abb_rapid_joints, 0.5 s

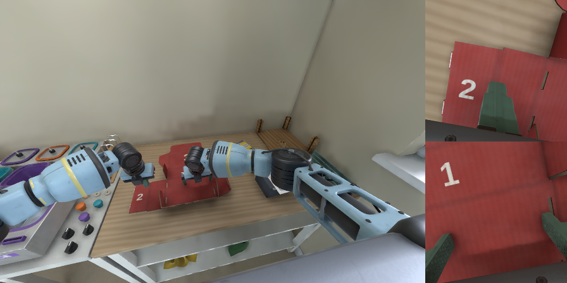R joints 81 10 -94 69 62 -71 65, 543 -29 877, 25 0 -97, 1 -100 0, 110. L joints 81 34 -86 85 68 -77 53, 536 198 919, 17 0 -98, 1 -100 0, 0. Torso joints 512. Base. Camera 101 -17 1451, 78 -15 -61, -19 -98 0
T_ROB_R: MoveAbsJ [81.1,9.7,-93.9,69.3,62.3,-70.9,64.7], vmax, fine, tool0;
T_ROB_R: g_MoveTo 109.9;
T_ROB_L: MoveAbsJ [81.0,34.4,-85.5,84.9,68.0,-77.0,52.7], vmax, fine, tool0;
T_ROB_L: g_MoveTo 0.0;
Set_torso [511.9];
Set_base [0.0,0.0,0.0];

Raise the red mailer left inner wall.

T_ROB_R: MoveAbsJ [80.2,9.3,-94.4,67.8,62.0,-69.7,64.2], vmax, fine, tool0;
T_ROB_R: g_MoveTo 110.0;
T_ROB_L: MoveAbsJ [77.5,45.0,-86.5,86.6,68.2,-70.3,45.3], vmax, fine, tool0;
T_ROB_L: g_MoveTo 0.4;
Set_torso [509.5];
